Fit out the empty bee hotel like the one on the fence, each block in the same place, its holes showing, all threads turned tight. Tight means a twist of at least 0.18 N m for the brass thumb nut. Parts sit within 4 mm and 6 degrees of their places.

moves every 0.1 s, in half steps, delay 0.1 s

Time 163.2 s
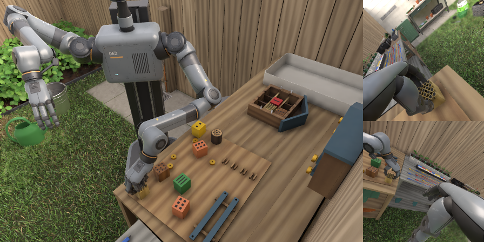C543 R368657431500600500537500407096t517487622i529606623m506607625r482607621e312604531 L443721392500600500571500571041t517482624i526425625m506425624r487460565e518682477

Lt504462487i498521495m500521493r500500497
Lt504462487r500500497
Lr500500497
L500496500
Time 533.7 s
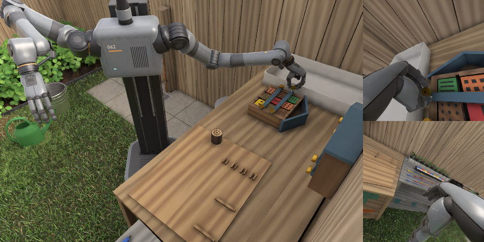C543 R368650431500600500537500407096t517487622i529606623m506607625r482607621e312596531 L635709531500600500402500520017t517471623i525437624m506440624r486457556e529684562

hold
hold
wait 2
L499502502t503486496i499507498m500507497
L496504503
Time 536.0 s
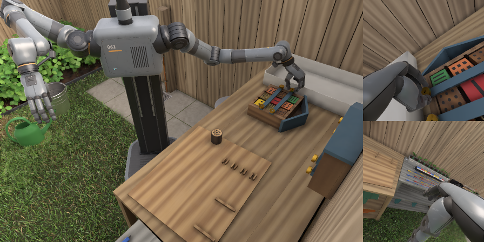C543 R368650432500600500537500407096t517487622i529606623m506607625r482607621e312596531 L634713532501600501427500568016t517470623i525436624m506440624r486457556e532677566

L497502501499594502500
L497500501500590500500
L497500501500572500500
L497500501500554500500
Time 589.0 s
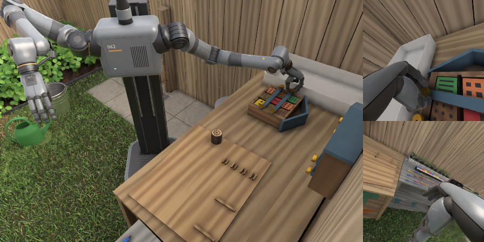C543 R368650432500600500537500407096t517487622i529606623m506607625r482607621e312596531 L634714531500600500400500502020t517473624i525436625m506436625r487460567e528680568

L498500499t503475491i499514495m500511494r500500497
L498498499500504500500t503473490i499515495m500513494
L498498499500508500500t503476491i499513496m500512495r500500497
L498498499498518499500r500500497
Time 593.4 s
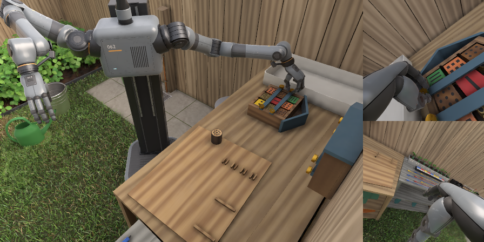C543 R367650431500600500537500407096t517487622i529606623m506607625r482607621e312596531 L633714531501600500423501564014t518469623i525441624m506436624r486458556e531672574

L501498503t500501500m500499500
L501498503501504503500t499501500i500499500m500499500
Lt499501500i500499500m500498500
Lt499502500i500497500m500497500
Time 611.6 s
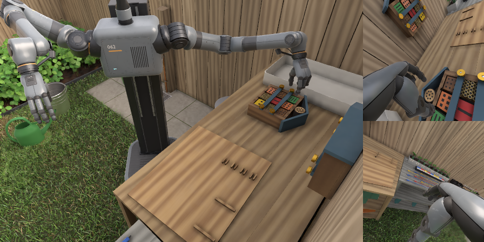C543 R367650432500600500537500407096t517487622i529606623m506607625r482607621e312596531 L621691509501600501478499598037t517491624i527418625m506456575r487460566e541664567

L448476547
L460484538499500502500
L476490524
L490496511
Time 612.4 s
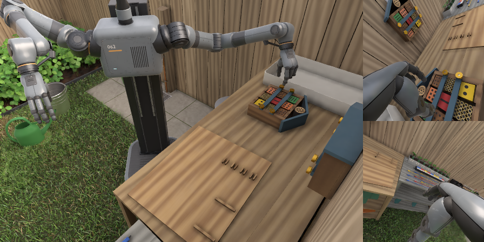C543 R368650432500600500537500407096t517487622i529606623m506607625r482607621e312596531 L612686517500600500478500598037t517491624i527418625m506456575r487460566e534666576

Lt500499500
Lt516494501i501490499m500500506r500500502
Lt542470494i503472495m500489531r500501516
Lt553447478i505451481m500446549r499475547
Lt536431461i505454475m500404527r494424545
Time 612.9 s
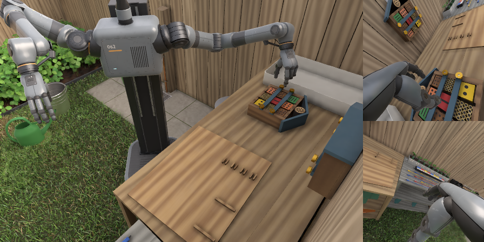C543 R368650432500600500537500407096t517487622i529606623m506607625r482607621e312596531 L612686517500600500478500598033t559464618i530388619m506443609r487459588e534666576

Lt503434456i503474482m500405493r492403516
Lt484457471i501490492r493422482
Lt483480488i501495495m500489492r497473486
Lt491497501i499508507m500508506r499495495
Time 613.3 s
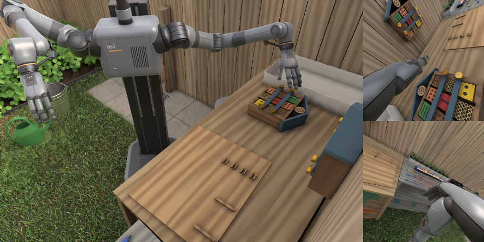C543 R367650432500600500537500407096t517487622i529606623m506607625r482607621e312596531 L612686517500600500478500598028t562400575i533359600m506351605r479361603e534666576

Lt496512509i496537525m500544520r502522513
Lt490527512i493568526m500586501r506566512
Lt479539508i493575512m500589464r508591479
Lt467545497i495552501m500556455r505570454
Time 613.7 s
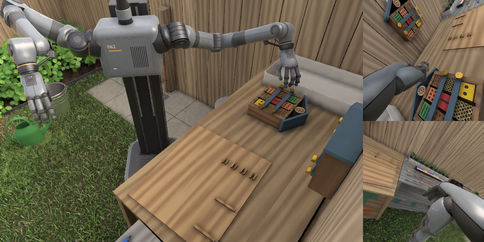C543 R367650432500600500537500407096t517487622i529606623m506607625r482607621e312596531 L612686517500600500478500598000t550423587i526426629m506439610r485430614e534666576

Lt474532495r502530456
Lt485518497m500503491
Lt490508495i500496501m500501494r500501493
Lt491506494i501491504m500500495r500500496
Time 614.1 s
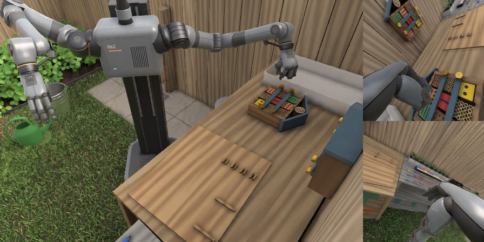C543 R368650432500600500537500407096t517487622i529606623m506607625r482607621e312596531 L612686517500600500478500598000t535450587i523463619m506456578r487460570e534666576

L504500497500494500500t491505493i501490504
L506500497500486500500t492506494i501489505
L509500496500478500500t492505495i501487505r500500499
L512500495498474499500t492505493i501483508
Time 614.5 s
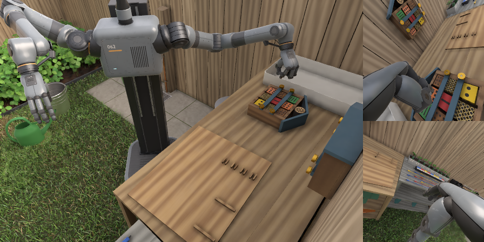C543 R368650432500600500537500407096t517487622i529606623m506607625r482607621e312596531 L613686516500600500469500595000t535452587i522468616m506456575r487460567e533666576

L514500494498468499500t493506495
L517500493498464499500t493506493
L518500491500464500500t493507495
L518500491500464500500t494507494i501483507
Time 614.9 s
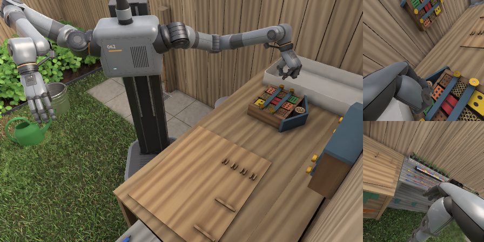C543 R367650432500600500537500407096t517487622i529606623m506607625r482607621e312596531 L617686515500600499446501584000t535454586i522466618m506456575r487460567e532668576

L518500491498462499500t494507494
L517500493499464497500t494507495
L517500493501464498500
L517500493500464500500
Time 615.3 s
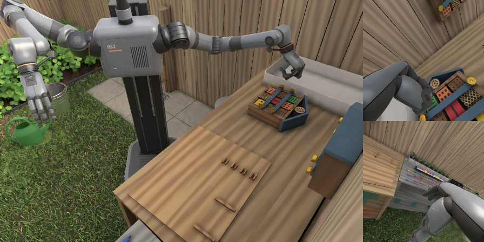C543 R367650432500600500537500407096t517487622i529606623m506607625r482607621e312596531 L621686514501600499425502567000t535455585i522470615m506456575r487460567e532669575

L517500493498462499500i502478510
L517500493501462498500
L517500493501464498500
L516500490501464498500
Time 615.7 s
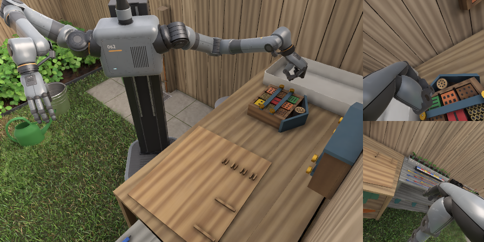C543 R368650432500600500537500407096t517487622i529606623m506607625r482607621e312596531 L625686512502600499410503543000t536455585i522471614m506456575r487460567e534670572

L517502493500464500500
L517502493499464497500
L517502493501464498500
L517502493501464498500
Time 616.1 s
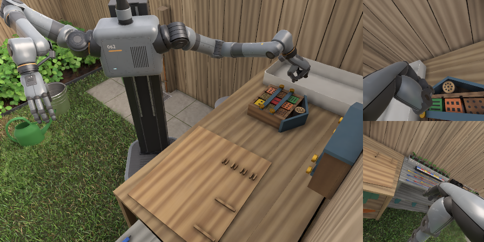C543 R368650432500600500537500407096t517487622i529606623m506607625r482607621e312596531 L628687511503600499402503518000t536455585i522471614m506456575r487460567e536671567

L517504493501462498500
L515506492500464500500e517496475
L517508493500464500500e517494475
L516508495501462498500
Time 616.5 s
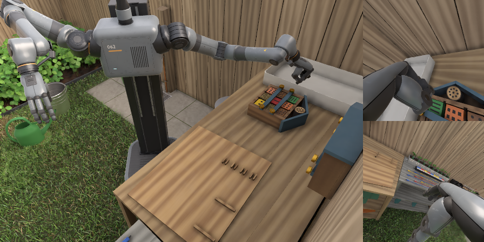C543 R367650432500600500537500407096t517487622i529606623m506607625r482607621e312596531 L632688509504600500401504490000t536455585i522471614m506456575r487460567e540671562

L514510494501462498500
L513510493501464498500
L512512495501464498500
L512514495501464498500
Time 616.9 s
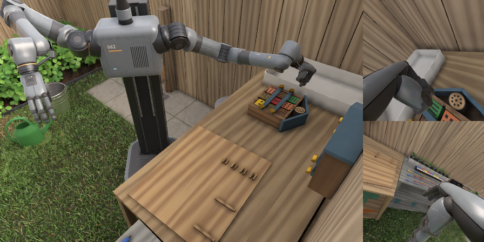C543 R367650432500600500537500407096t517487622i529606623m506607625r482607621e312596531 L635690508505600502407505463000t536455585i522471614m506456575r487460567e543671554

L514526494501470498500
L516542495500476500500
L512564495500486500500
L506580497e490516493
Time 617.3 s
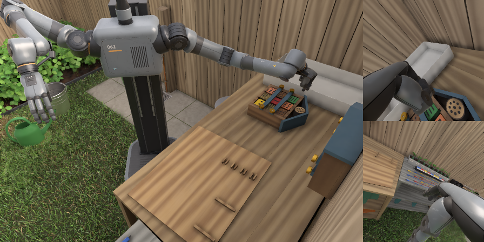C543 R367650432500600500537500407096t517487622i529606623m506607625r482607621e312596531 L638699507504600503416505447000t536455585i522471614m506456575r487460567e545672547

L503574499e490514502
L500554500
L497530501500500500500
hold
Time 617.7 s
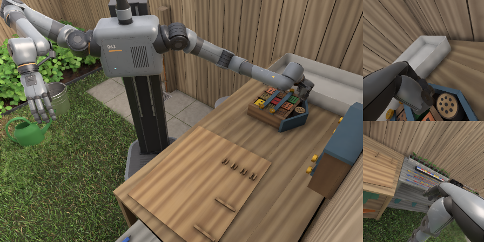C543 R368650432500600500537500407096t517487622i529606623m506607625r482607621e312596531 L638712507505600503416505447000t536455585i522471614m506456575r487460567e543675547

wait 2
L500500500
L500504500
L499508497
L499510497
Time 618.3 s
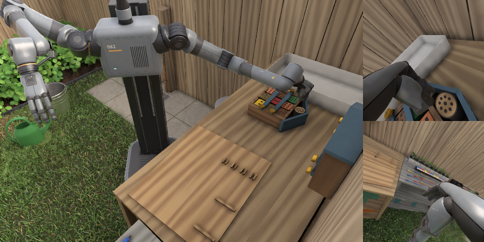C543 R368650432500600500537500407096t517487622i529606623m506607625r482607621e312596531 L638712507505600503416505447000t536455585i522471614m506456575r487460567e543675547

L498510499
L498512499
L500512500
L500510500
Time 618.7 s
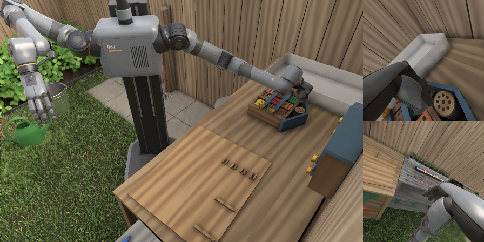C543 R367650432500600500537500407096t517487622i529606623m506607625r482607621e312596531 L638715506504600503416505447000t536455585i522471614m506456575r487460567e542676546

L500510500
L500512500
L500510500
L500510500
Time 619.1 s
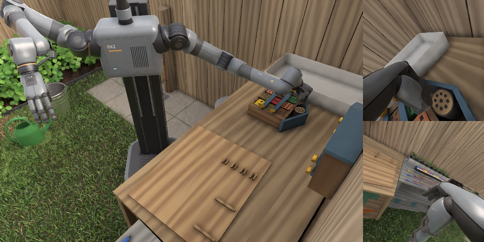C543 R368650432500600500537500407096t517487622i529606623m506607625r482607621e312596531 L638717506504600503416505447000t536455585i522471614m506456575r487460567e542676546

L500510500
L500510500
L500512500
L500512500
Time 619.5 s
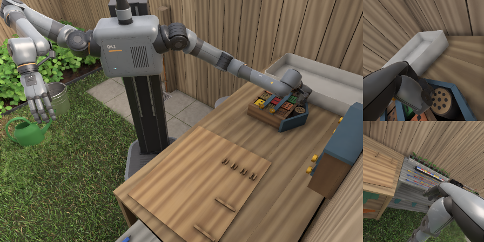C543 R367650432500600500537500407096t517487622i529606623m506607625r482607621e312596531 L638719506505600503416506447000t536455585i522471614m506456575r487460567e542677546

L498514499i502475512
L500500500i502473513
Li502471513
Lt494506495i502471511
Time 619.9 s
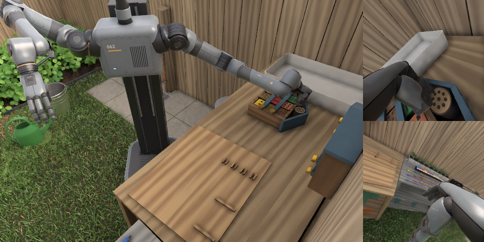C543 R367650432500600500537500407096t517487622i529606623m506607625r482607621e312596531 L638719506505600502416505447000t536455585i522469616m506456575r487460567e542677546

Lt496506496i503470511
Lt496506495
Li503465512
Lt497501497i501490503
